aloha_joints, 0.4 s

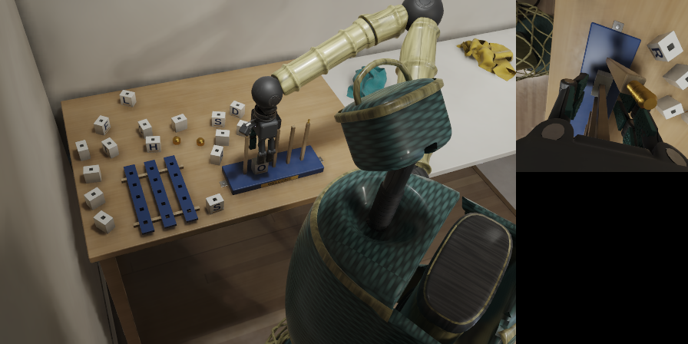R joints 143 57 38 137 -74 -69 6, 504 -253 114, 0 0 -100, 85 -53 0, 56. Torso joints 588. Base. Camera -58 623 1178, 36 -56 -75, -80 -60 6
[2.492, 0.993, 0.666, 2.386, -1.299, -1.199, 0.107, 0.50, 0.588, 0.000, 0.000, 0.000]

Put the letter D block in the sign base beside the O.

[2.584, 1.008, 0.731, 2.355, -1.170, -1.303, 0.063, 0.50, 0.588, 0.000, 0.000, 0.000]
